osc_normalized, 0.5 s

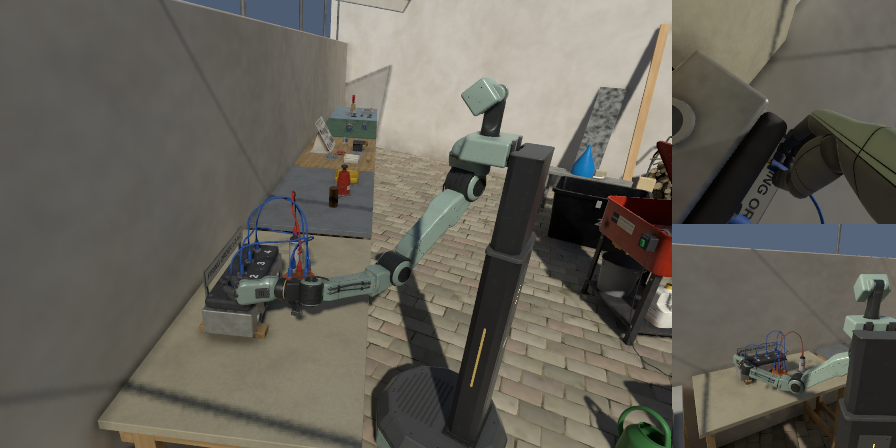R 542 698 191, 98 -20 -3, 20 98 2, 10, tips 18 40 149, 30 69 150, 8 69 150, -14 51 67. Base. Camera -307 1398 870, 51 -76 -40, -82 -57 4

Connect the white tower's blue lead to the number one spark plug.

[-0.006, -0.014, -0.099, 0.000, 0.000, 0.000, 1.00, 0.017, 0.082, -0.048, -0.007, -0.047, -0.026, -0.004, -0.048, -0.029, 0.000, 0.006, 0.005, 0.000, 0.000, 0.000]
